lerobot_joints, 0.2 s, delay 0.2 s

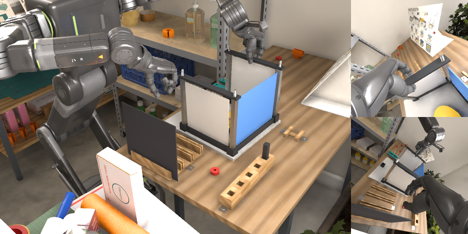R joints 104 42 -99 97 122 -51 -35, 470 -75 1087, 3 9 -100, 16 98 9, 23, tips 15 28 125, 24 66 126, 7 66 126, -10 40 66, -22 39 59. L joints 106 42 -112 86 71 -103 127, 527 356 1042, 1 3 -100, -6 -100 -3, 22, tips 15 -28 124, 23 -65 125, 6 -65 125, -10 -43 56, -22 -42 51. Torso joints 340. Base. Camera 1130 -757 1629, -56 62 -56, 76 65 -5
{"right_j1.pos": 104.1, "right_j2.pos": 42.4, "right_j3.pos": -99.4, "right_j4.pos": 96.7, "right_j5.pos": 121.8, "right_j6.pos": -51.3, "right_j7.pos": -35.5, "right_grip.pos": 24, "right_thumb_x.pos": 14.5, "right_thumb_y.pos": 27.6, "right_thumb_z.pos": 124.9, "right_index_x.pos": 24.2, "right_index_y.pos": 65.6, "right_index_z.pos": 125.9, "right_middle_x.pos": 6.5, "right_middle_y.pos": 65.6, "right_middle_z.pos": 125.6, "right_ring_x.pos": -9.7, "right_ring_y.pos": 39.9, "right_ring_z.pos": 66.0, "right_little_x.pos": -21.7, "right_little_y.pos": 39.0, "right_little_z.pos": 59.2, "left_j1.pos": 106.3, "left_j2.pos": 41.9, "left_j3.pos": -111.5, "left_j4.pos": 86.1, "left_j5.pos": 71.2, "left_j6.pos": -103.3, "left_j7.pos": 126.5, "left_grip.pos": 23, "left_thumb_x.pos": 15.1, "left_thumb_y.pos": -28.2, "left_thumb_z.pos": 124.4, "left_index_x.pos": 23.2, "left_index_y.pos": -65.4, "left_index_z.pos": 125.5, "left_middle_x.pos": 6.4, "left_middle_y.pos": -65.4, "left_middle_z.pos": 125.2, "left_ring_x.pos": -10.3, "left_ring_y.pos": -43.0, "left_ring_z.pos": 56.0, "left_little_x.pos": -21.9, "left_little_y.pos": -41.7, "left_little_z.pos": 50.9, "t1.pos": 339.9, "forward.pos": 0.0, "left.pos": 0.0, "turn_left.pos": 0.0}

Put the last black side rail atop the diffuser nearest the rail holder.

{"right_j1.pos": 104.1, "right_j2.pos": 42.4, "right_j3.pos": -99.4, "right_j4.pos": 96.7, "right_j5.pos": 121.8, "right_j6.pos": -51.3, "right_j7.pos": -35.5, "right_grip.pos": 24, "right_thumb_x.pos": 14.6, "right_thumb_y.pos": 27.4, "right_thumb_z.pos": 124.9, "right_index_x.pos": 24.2, "right_index_y.pos": 65.1, "right_index_z.pos": 125.8, "right_middle_x.pos": 6.5, "right_middle_y.pos": 65.2, "right_middle_z.pos": 125.5, "right_ring_x.pos": -9.7, "right_ring_y.pos": 40.6, "right_ring_z.pos": 65.1, "right_little_x.pos": -21.4, "right_little_y.pos": 39.4, "right_little_z.pos": 58.9, "left_j1.pos": 106.2, "left_j2.pos": 41.9, "left_j3.pos": -111.5, "left_j4.pos": 86.2, "left_j5.pos": 71.2, "left_j6.pos": -103.3, "left_j7.pos": 126.5, "left_grip.pos": 38, "left_thumb_x.pos": 15.0, "left_thumb_y.pos": -20.9, "left_thumb_z.pos": 124.4, "left_index_x.pos": 22.9, "left_index_y.pos": -71.5, "left_index_z.pos": 125.5, "left_middle_x.pos": 6.4, "left_middle_y.pos": -71.5, "left_middle_z.pos": 125.3, "left_ring_x.pos": -10.2, "left_ring_y.pos": -40.5, "left_ring_z.pos": 60.6, "left_little_x.pos": -22.0, "left_little_y.pos": -40.2, "left_little_z.pos": 54.5, "t1.pos": 339.8, "forward.pos": 0.0, "left.pos": -0.1, "turn_left.pos": 0.0}
